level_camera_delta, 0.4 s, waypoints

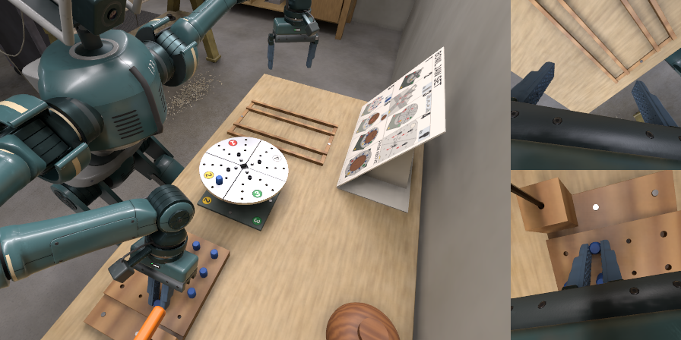R -155 576 176, -18 90 -40, -92 0 40, 14. L 122 414 796, 1 100 1, -99 1 -15, 106. Base. Camera 617, 4 75 67, 100 -5 0

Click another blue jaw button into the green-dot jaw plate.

R518458525500500500486 L500500500
